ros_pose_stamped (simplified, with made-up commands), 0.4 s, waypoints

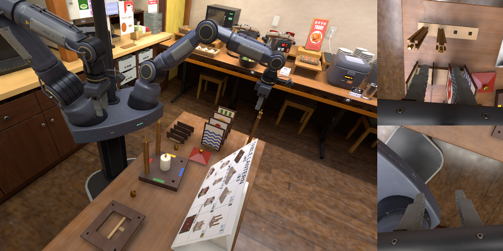R 241 -120 312, 0 1 -100, 76 -66 0, 42. L 502 531 287, 0 0 -100, 44 -90 0, 31. Base. Camera 928 -292 772, -59 53 -61, 60 79 11
right_pose: {position: {x: 0.2414, y: -0.1197, z: 0.3123}, orientation: {x: -0.910, y: -0.415, z: -0.003, w: 0.002}}
right_gripper: {position: 0.0422}
left_pose: {position: {x: 0.5024, y: 0.5311, z: 0.2869}, orientation: {x: 0.974, y: 0.225, z: -0.002, w: 0.002}}
left_gripper: {position: 0.0314}
base: {forward: 0.0000, left: 0.0000, turn_left: 0.000}

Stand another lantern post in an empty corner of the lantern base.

right_pose: {position: {x: 0.2415, y: -0.1197, z: 0.3122}, orientation: {x: -0.910, y: -0.415, z: -0.003, w: 0.002}}
left_pose: {position: {x: 0.5193, y: 0.5391, z: 0.2604}, orientation: {x: 0.974, y: 0.225, z: -0.003, w: 0.002}}
base: {forward: 0.0000, left: -0.0001, turn_left: 0.000}
